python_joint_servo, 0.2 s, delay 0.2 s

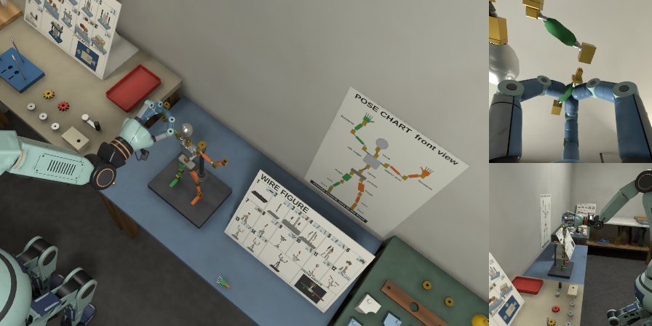R joints 29 10 124 151 59 128, 566 -201 1121, 100 -7 1, 7 96 28, 8, tips 0 -15 132, 8 6 131, -8 6 131. Torso joints 186. Base. Camera 63 -682 2192, 41 18 -89, 56 -82 9
arm.servo_j([0.508, 0.170, 2.157, 2.635, 1.028, 2.230])
arm.gripper.move(0.008)
arm.move_thumb(0.000, -0.015, 0.132)
arm.move_index(0.008, 0.006, 0.131)
arm.move_middle(-0.008, 0.006, 0.131)
torso.move(0.186)
base.move(0.000, 0.000, 0.000)

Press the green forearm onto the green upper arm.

arm.servo_j([0.503, 0.181, 2.159, 2.641, 1.043, 2.216])
arm.gripper.move(0.000)
arm.move_thumb(0.000, -0.004, 0.125)
arm.move_index(0.006, -0.004, 0.126)
arm.move_middle(-0.007, -0.003, 0.127)
